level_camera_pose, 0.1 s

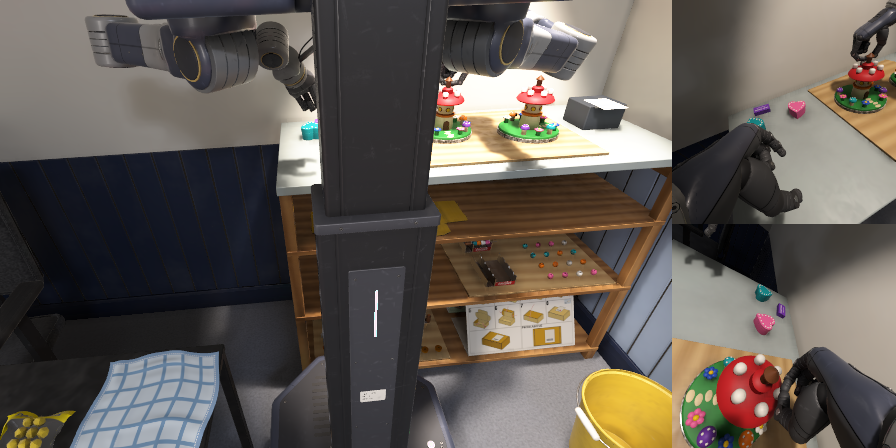R 332 304 1183, -1 100 1, -92 -1 40, 0, tips 18 39 106, 19 50 107, 7 44 68, -10 40 60, -21 39 55. L -29 300 937, 43 90 0, 0 0 -100, 32, tips 15 -14 125, 15 -80 126, 7 -43 74, -10 -40 66, -22 -39 60. Base. Camera 1303, -2 55 83, 100 3 0
R583576546499600501408499540000t500500500i500500500m500500500r500500500l500500500 L493575484543590500500500400032t500500500i500500500m500500500r500500500l500500500 B500500500

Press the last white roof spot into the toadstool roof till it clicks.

R583573545499600501409499541004t498488503i498514502m500500502r500500502l501500502 Lr500500499
